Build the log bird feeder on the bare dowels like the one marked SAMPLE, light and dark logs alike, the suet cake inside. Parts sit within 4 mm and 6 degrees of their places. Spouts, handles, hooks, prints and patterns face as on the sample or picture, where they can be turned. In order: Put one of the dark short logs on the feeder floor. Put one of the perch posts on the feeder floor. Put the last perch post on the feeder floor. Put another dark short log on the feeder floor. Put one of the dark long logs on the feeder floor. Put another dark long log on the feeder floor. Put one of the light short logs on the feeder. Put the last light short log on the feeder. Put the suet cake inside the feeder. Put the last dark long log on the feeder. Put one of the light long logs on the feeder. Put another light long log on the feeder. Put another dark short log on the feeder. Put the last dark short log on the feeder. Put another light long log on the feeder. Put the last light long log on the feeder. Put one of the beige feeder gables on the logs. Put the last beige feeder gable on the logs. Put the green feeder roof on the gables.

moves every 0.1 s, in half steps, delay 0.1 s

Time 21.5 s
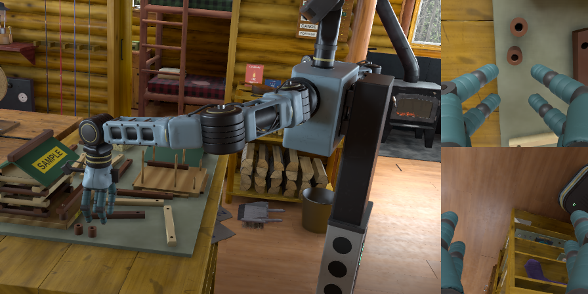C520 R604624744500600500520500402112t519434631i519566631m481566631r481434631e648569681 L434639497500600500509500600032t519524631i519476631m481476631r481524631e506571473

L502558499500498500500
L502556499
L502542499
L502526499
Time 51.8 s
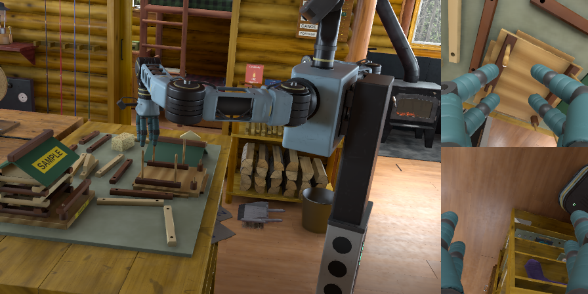C520 R604624744500600500520500402112t519434631i519566631m481566631r481434631e648568681 L449614577501600500461500592032t519524631i519476631m481475631r481524631e483566509

L461508519500446503500
L461514519500446503500
L461520519500448503500
L461524519501448502500
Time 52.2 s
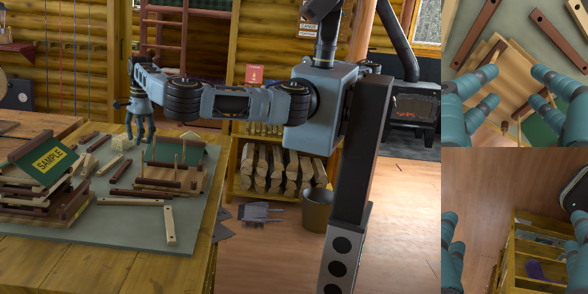C520 R604624744500600500520500402112t519434631i519566631m481566631r481434631e648568681 L442616581500600500433500575032t519524631i519476631m481476631r481524631e482566515

L461530519500448500500
L460534517500448500500
L460538517501448502500
L461542519501448502500
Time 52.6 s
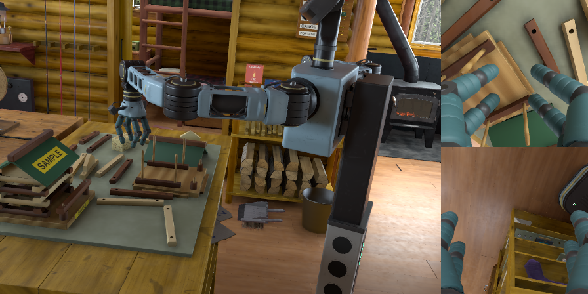C520 R604624744500600500520500402112t519434631i519566631m481566631r481434631e648568681 L436620584501600500417501556032t519524631i519476631m481476631r481524631e481568522

L461548519501448502500
L461554519500448503500
L461564519500448503500
L464572516500452503500
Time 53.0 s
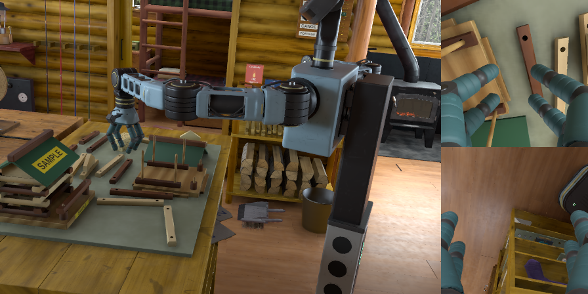C520 R604624744500600500520500402112t519434631i519566631m481566631r481434631e648568681 L429629588500600500404500527032t519524631i519476631m481476631r481524631e481571531

L473570512501464502500
L484560506501476502500
L493540501
hold
